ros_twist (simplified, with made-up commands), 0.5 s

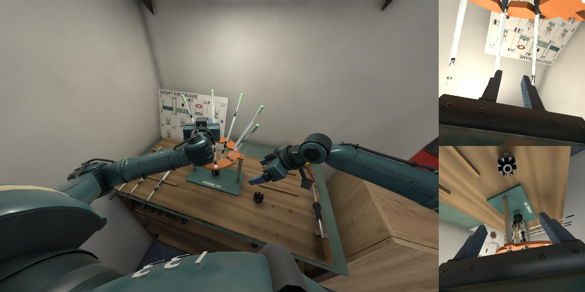R 479 7 935, 16 55 -82, -97 26 -1, 96. L 542 238 1060, 91 36 -18, -37 93 0, 36. Base. Head 19 40. Camera 110 27 1342, 72 25 -64, 33 -95 0

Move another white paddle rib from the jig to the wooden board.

right_twist: {linear: {x: 0.000, y: 0.000, z: 0.000}, angular: {x: 0.00, y: 0.00, z: 0.00}}
right_gripper: {position: 0.096}
left_twist: {linear: {x: 0.110, y: -0.020, z: 0.001}, angular: {x: 0.08, y: -0.22, z: 0.04}}
left_gripper: {position: 0.036}
cmd_vel: {linear: {x: 0.000, y: 0.000}, angular: {z: 0.000}}
head: {pan: 0.00, tilt: 0.00}
